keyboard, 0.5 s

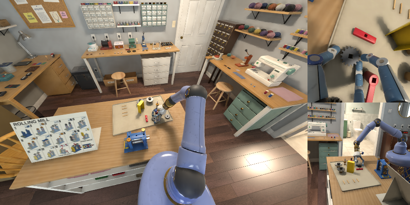R 7 763 564, -59 81 -5, -9 0 100, 40, tips 0 -59 147, 12 7 147, -8 6 146. Base. Camera 784, 0 72 70, 100 0 0

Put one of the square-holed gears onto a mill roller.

> x14 thumb 0 6 -1 index -6 -4 0 middle 8 -4 -2
